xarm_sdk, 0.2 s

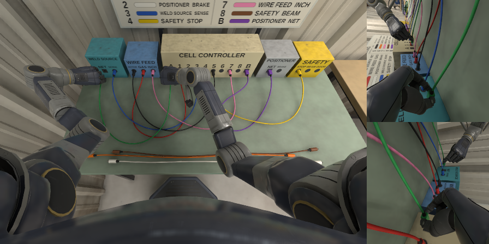R 613 62 57, 70 -1 -71, 0 100 -1, 3, tips 16 35 124, 16 59 126, 7 45 63, -10 43 56, -22 42 51. L 613 398 57, 71 0 -71, 0 100 0, 2, tips 15 -35 124, 17 -60 127, 7 -45 62, -10 -43 56, -22 -42 51. Base. Head 0 63. Camera 98 2 620, 45 0 -89, 0 -100 0
right.set_servo_cartesian([612.8, 62.2, 57.2, -179.4, 44.6, -179.8])
right.set_gripper_position(23)
right.move_thumb(16.1, 34.7, 124.3)
right.move_index(16.2, 59.3, 125.7)
right.move_middle(6.5, 45.4, 62.5)
right.move_ring(-9.9, 42.7, 55.9)
right.move_little(-21.8, 41.8, 51.0)
left.set_servo_cartesian([613.3, 398.0, 56.7, -179.7, 44.9, -179.5])
left.set_gripper_position(21)
left.move_thumb(15.4, -35.0, 124.2)
left.move_index(17.1, -59.8, 126.6)
left.move_middle(6.7, -45.0, 62.2)
left.move_ring(-10.5, -43.1, 55.6)
left.move_little(-22.0, -42.1, 50.8)
base.move(0.0, 0.0, 0.0)
head.move(-0.1, 63.1)

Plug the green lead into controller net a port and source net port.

right.set_servo_cartesian([626.2, 61.3, 55.3, -179.8, 45.0, -179.7])
right.set_gripper_position(0)
right.move_thumb(20.5, 62.9, 112.1)
right.move_index(20.8, 31.6, 112.9)
right.move_middle(6.5, 45.5, 62.5)
right.move_ring(-10.0, 42.1, 56.4)
right.move_little(-21.4, 41.7, 51.0)
left.set_servo_cartesian([625.7, 398.1, 55.3, -180.0, 44.9, -179.6])
left.set_gripper_position(0)
left.move_thumb(19.4, -63.0, 112.2)
left.move_index(21.1, -29.8, 112.6)
left.move_middle(6.6, -45.0, 62.2)
left.move_ring(-10.7, -43.4, 55.3)
left.move_little(-21.4, -41.3, 51.1)
